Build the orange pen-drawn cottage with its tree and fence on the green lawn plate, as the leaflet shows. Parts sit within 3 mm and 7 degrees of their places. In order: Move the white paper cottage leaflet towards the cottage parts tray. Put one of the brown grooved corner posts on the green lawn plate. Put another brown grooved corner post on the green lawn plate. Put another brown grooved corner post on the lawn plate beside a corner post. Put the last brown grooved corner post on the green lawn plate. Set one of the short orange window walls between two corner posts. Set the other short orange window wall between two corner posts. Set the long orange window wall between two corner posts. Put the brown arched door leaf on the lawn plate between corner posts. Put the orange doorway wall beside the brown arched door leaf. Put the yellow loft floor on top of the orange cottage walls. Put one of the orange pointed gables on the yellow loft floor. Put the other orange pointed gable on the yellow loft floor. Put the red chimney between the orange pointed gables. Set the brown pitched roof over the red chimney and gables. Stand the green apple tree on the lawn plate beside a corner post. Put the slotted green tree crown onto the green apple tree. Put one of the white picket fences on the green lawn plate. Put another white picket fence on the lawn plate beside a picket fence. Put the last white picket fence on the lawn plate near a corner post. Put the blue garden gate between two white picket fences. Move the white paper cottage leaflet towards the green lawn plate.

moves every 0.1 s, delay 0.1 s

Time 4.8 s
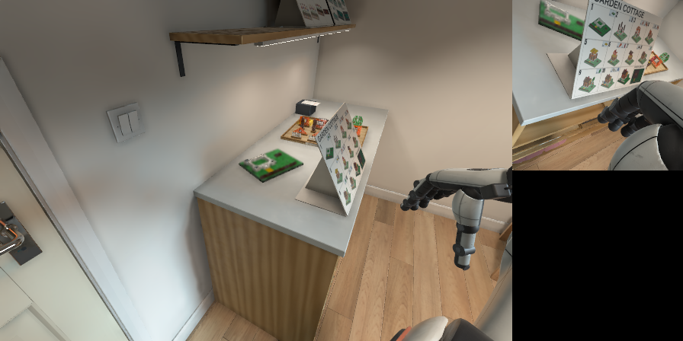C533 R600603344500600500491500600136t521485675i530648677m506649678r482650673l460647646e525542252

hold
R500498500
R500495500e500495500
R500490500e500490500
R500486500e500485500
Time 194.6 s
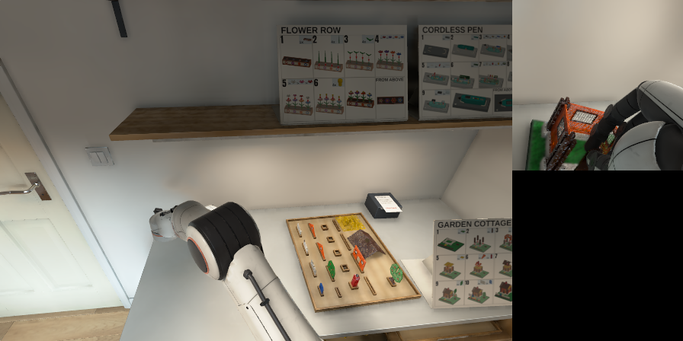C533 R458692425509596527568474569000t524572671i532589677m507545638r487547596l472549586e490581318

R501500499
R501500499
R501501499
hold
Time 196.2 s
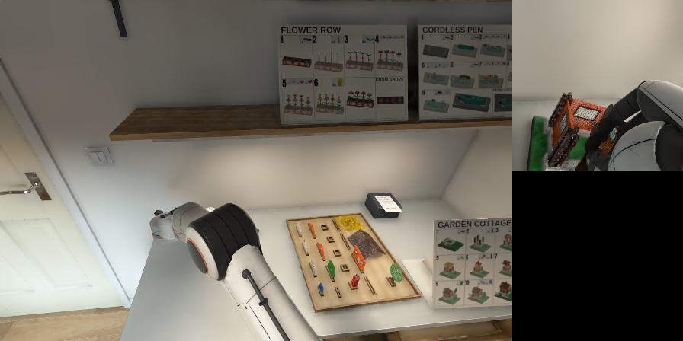C533 R458694425509596527568474569000t524572671i532589677m507545638r487547596l472549586e490582318

R501500499
R501501499
hold
R501500499
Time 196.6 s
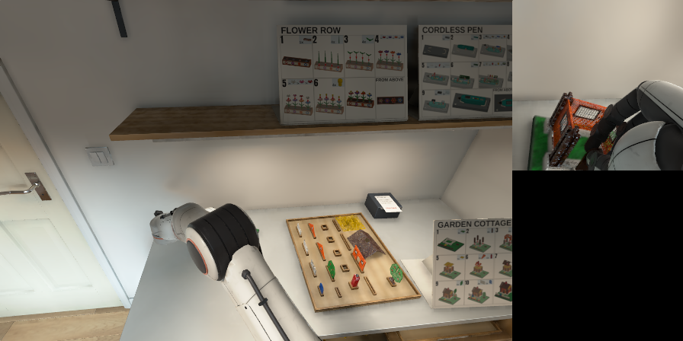C533 R458695425509596527568474569000t524572671i532589677m507545638r487547596l472549586e489582318

R502499499
R502498499
R502498499
R501498498
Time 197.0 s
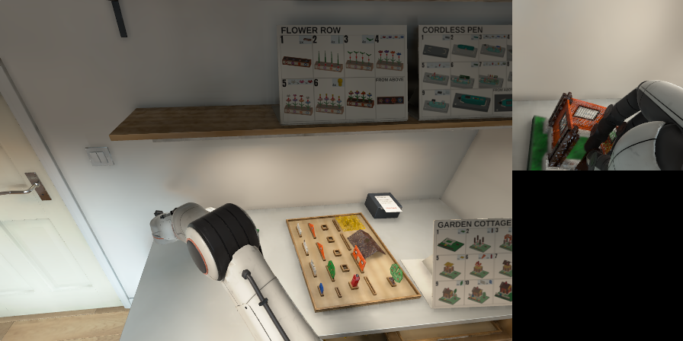C533 R458694425509596527568474569000t524572671i532589677m507545638r487547596l472549586e490582318

R500497499
hold
R500499500
hold
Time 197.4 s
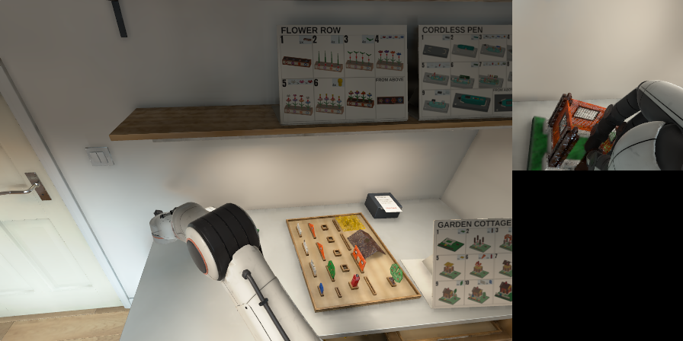C533 R458694425509596527568474569000t524572671i532589677m507545638r487547596l472549586e490582318

R501500499
R501500499
R501501499
hold
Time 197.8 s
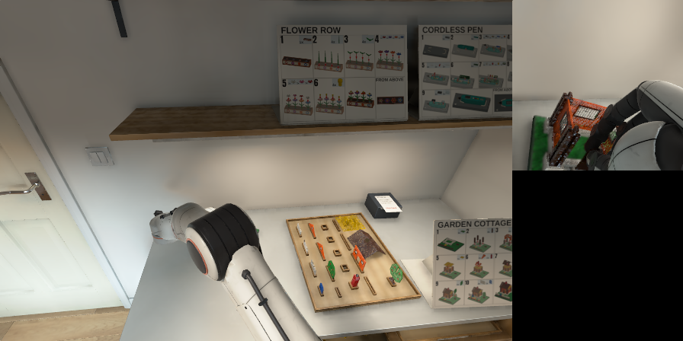C533 R457695425509596527568474569000t524572671i532589677m507545638r487547596l472549586e489582318

R501501499
R501500499
R501499500
R502498500
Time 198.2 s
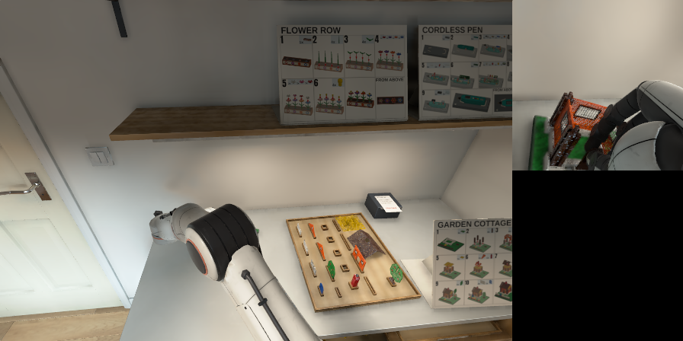C533 R457695425509596527568474569000t524572671i532589677m507545638r487547596l472549586e489582318

R502499500
hold
R501500499
R501501499
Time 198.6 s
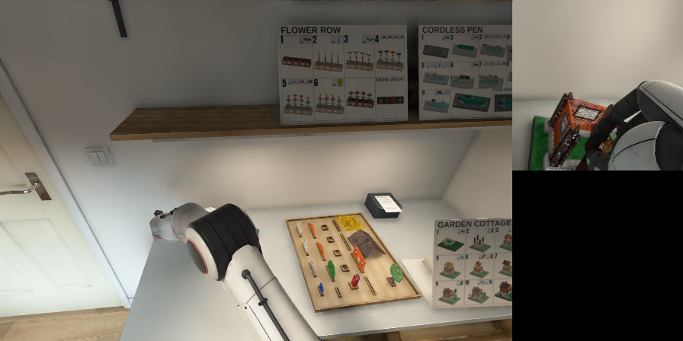C533 R458695425509596527568474569000t524572671i532589677m507545638r487547596l472549586e489582318

hold
R503499500
hold
R502499499
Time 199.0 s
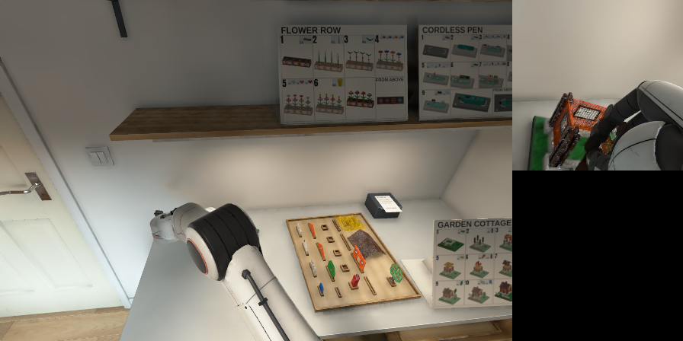C533 R458695425509596527568474569000t524572671i532589677m507545638r487547596l472549586e490582319

R500500499
hold
R501500499
hold
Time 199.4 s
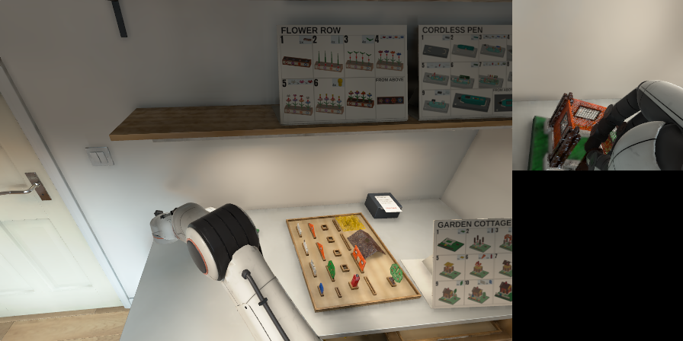C533 R458695425509596527568474569000t524572671i532589677m507545638r487547596l472549586e489582319

R503498498
hold
R502498498
R500498498
